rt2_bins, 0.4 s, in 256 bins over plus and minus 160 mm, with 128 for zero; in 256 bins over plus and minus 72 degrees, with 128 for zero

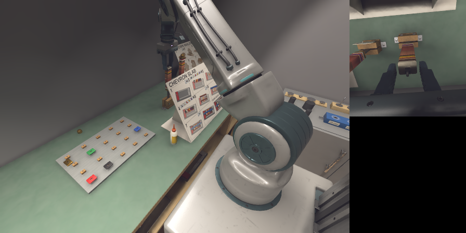R 598 -336 253, 0 -1 -100, 1 100 -1, 39. Base. Camera 82 300 562, 46 -63 -62, -80 -60 1

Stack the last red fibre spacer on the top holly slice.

0 128 129 143 128 128 128 165 128 128 128
